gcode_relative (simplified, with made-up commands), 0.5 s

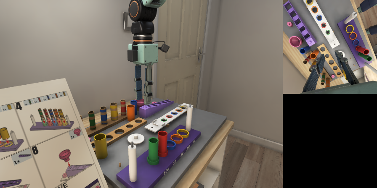R 554 5 155, 0 1 -100, -97 26 0, 43. Base. Camera 193 414 345, 64 -70 -32, -74 -67 -1

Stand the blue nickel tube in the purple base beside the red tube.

G91 G1 X96.3 Y-56.6 Z-21.3 A0.1 B0.3 C-11.3 S42.9
